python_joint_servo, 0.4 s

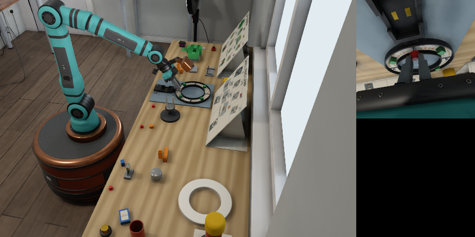R joints 16 -6 122 -5 31 8, 655 -177 47, 51 -19 -84, 35 94 0, 13. Camera 426 -1578 1029, 12 75 -65, 99 -16 0
arm.servo_j([0.274, -0.102, 2.126, -0.084, 0.547, 0.140])
arm.gripper.move(0.013)

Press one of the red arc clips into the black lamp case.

arm.servo_j([0.275, -0.098, 2.136, -0.085, 0.534, 0.141])
arm.gripper.move(0.000)
